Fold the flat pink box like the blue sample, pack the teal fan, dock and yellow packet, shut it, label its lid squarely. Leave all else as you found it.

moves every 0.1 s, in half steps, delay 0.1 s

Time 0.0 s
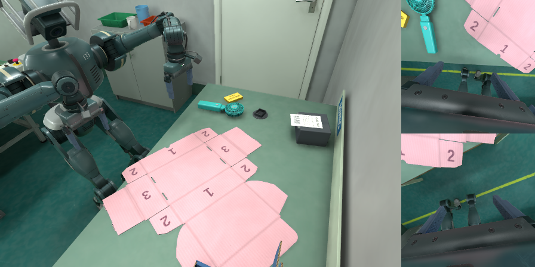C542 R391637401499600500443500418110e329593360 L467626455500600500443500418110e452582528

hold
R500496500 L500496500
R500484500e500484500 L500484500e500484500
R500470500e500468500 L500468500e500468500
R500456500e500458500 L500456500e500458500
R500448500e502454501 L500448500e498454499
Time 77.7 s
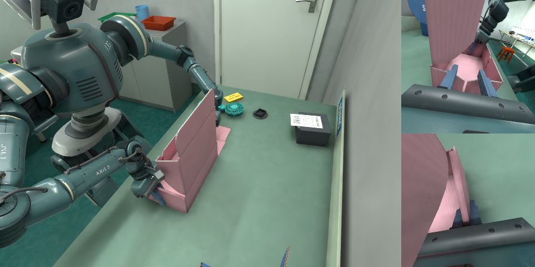C542 R455668355533593486461500408009e403591301 L481650412463519409407501538047e466619524

L514460536521500496460
L520468552536494505460
L523488563554486518460
L521502566562478525465
L521506563564470526500
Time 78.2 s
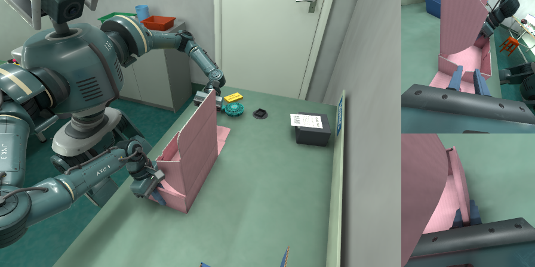C542 R455668355533593485461499408009e403592301 L486644424467546418406483529022e467604532

L521508563564464526500
L521510563562460525500
L520514561559456521500
L521518559560454517500
L520526556557450513500
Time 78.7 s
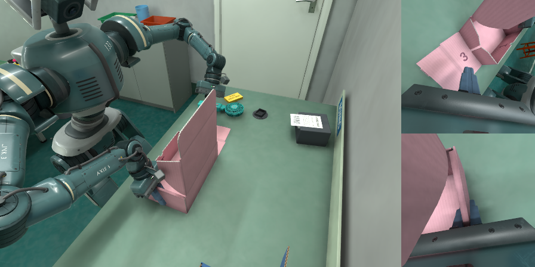C542 R455668355533593485461499408009e403591301 L491647441478580444411460478000e467592536

L520534552555446509500
L521542547553444506500
L520548544548442501500e521510480
L519550542544442496500
L518544536541446494500
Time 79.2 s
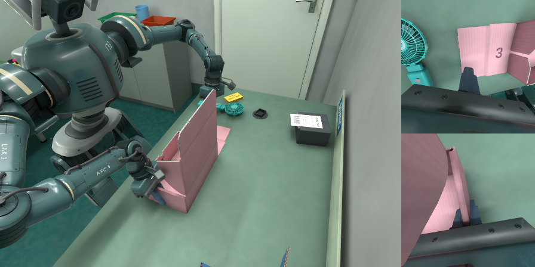C542 R455668355533593485461499408009e403592301 L496658454493598481439481423000e470593534

L514532527530458492500
L509520517517474494500
L504510509509488496500
hold
hold
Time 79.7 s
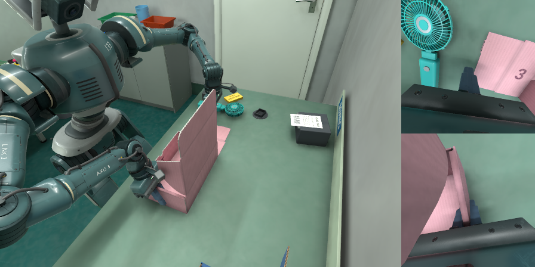C542 R455668355533593485461499408009e403592301 L499664460500600500462500407000e473596530

hold
hold
L501518494503502499500
L502532492505504499500
L505538491505504499500
L505534491505506499500
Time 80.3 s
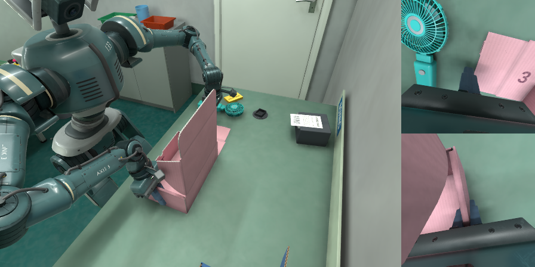C542 R455668355533593485461499408009e403592301 L499668459501600503460503408000e475598528

L499522483505512499500
L494506478502516497500
L496488484491516483500
L497476486479514469500
L496468484469504463500
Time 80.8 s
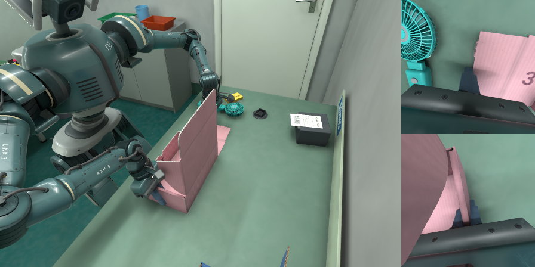C542 R455668355532593485461499408009e403592301 L499670456511599501451506413000e476601525

L493464480463494469500
L489462475460490488500
L487464471463492508500
L486468464466504515500
L485472454469514514500
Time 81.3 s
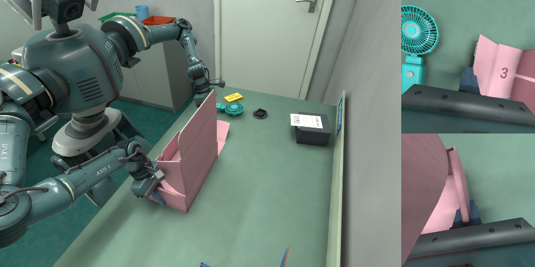C542 R455668355532593485461499408009e403592301 L498661452525593473457486411000e466592537

L482480440469518514500
L480490439469516514515
L480496467467514516500
L483500497464516518500
L483502509461516519526
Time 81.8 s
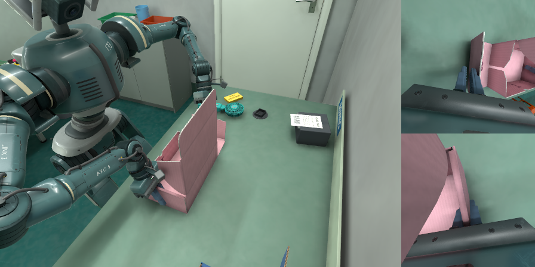C542 R455668355533593485461499408010e403592301 L493657442507583445449456426014e464590539

L491496504460514516500
L495490492460516516500
L496484479459518518523
L495480465460516516500
L490478450463514515525
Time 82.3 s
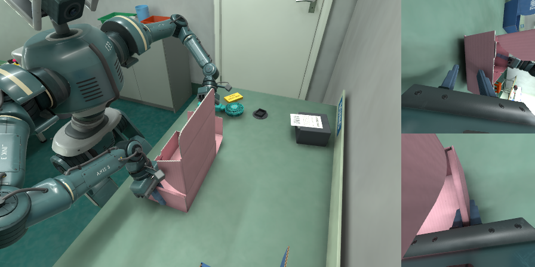C542 R455668356533593486462500408009e403592301 L491655441486558420450426455048e461589541

L481478438472510511500
L473480428
L469486426507498497500
L469490431521492492500
L473496444528490489500
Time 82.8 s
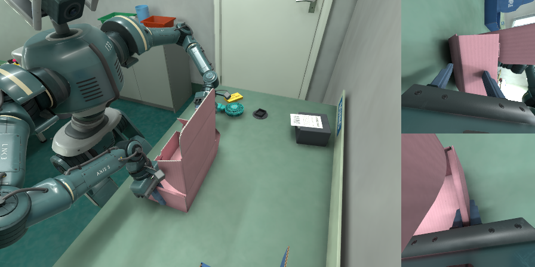C542 R455668356533593486462500408009e403592301 L485650424480548414452419466069e466597536

L476502451525490489500
L477512456528490489497
L481520465531488486500
L488526474534488485500
L493528484534486485496
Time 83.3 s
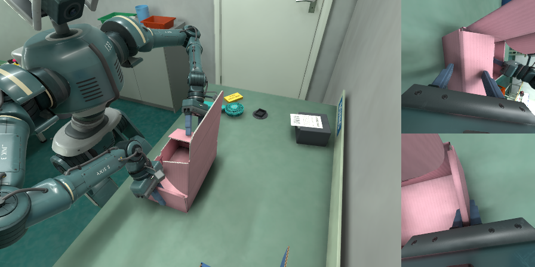C542 R455668355533593486462499408009e403592301 L479651412494569428449436443066e475598527

L495528492535486484491
L496530495534486483500
L499534497533486484494
L499534502534486485500
L499538502533486487490e526522429
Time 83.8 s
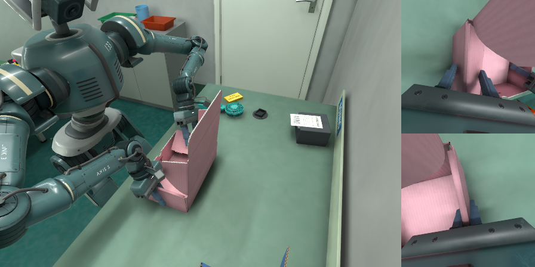C542 R455668355533593486462499408009e403592301 L477658411514587452450464421052e483605513

L501540505533488487491
L499538506533490487490
L501526510533488487487
L503510514525490489478
L503502514514496497500
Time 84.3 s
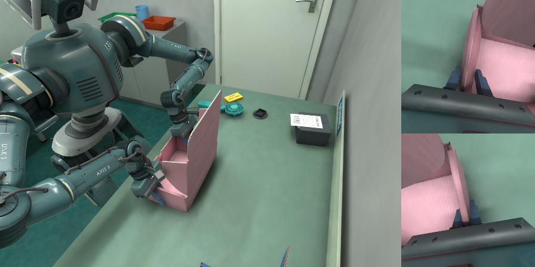C542 R455668355533593486462499408009e403592301 L478666413532594484458499409026e489611492

L503498511504500500490
L505496512501500503490
L506494510501500503490
L505494508502500501492
L503494507501500498493
